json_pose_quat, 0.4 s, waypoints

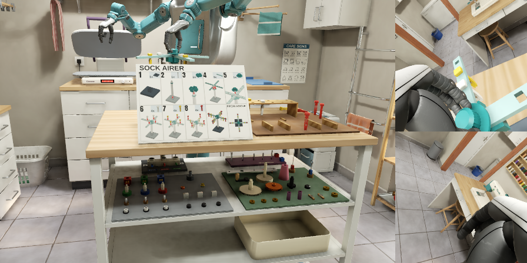R 376 -421 1235, 5 0 -100, 100 0 5, 27, tips 15 18 124, 15 76 125, 6 44 75. L 437 162 1196, -1 1 -100, -96 27 1, 27, tips 17 -23 124, 23 -64 125, 7 -64 125. Base. Camera 1550 1126 1208, -78 -57 -27, -59 80 2
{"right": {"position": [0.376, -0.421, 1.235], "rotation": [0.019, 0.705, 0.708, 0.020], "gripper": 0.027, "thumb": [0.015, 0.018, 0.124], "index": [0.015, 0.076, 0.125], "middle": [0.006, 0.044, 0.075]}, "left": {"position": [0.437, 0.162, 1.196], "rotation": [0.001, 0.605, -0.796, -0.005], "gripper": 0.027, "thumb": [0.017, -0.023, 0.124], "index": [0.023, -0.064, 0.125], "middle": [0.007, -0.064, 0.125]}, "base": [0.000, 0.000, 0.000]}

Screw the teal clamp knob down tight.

{"right": {"position": [0.377, -0.421, 1.235], "rotation": [0.019, 0.705, 0.708, 0.019], "thumb": [0.015, 0.017, 0.124]}, "left": {"position": [0.438, 0.163, 1.194], "rotation": [0.001, 0.341, -0.940, -0.004], "gripper": 0.011, "thumb": [0.015, -0.035, 0.122], "index": [0.023, -0.060, 0.124], "middle": [0.006, -0.055, 0.122]}}
